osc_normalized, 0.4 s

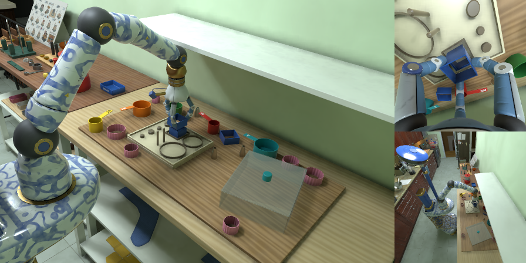R 572 -21 956, 7 1 -100, 86 50 6, 55, tips 0 -38 146, 27 16 145, -33 19 146. Base. Camera -218 -804 1585, 65 55 -52, 68 -73 6

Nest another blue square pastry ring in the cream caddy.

[0.005, 0.005, -0.016, -0.007, 0.002, 0.000, 0.43, 0.000, 0.000, 0.000, 0.007, -0.001, 0.005, 0.000, 0.000, 0.000, 0.000, 0.000, 0.000]
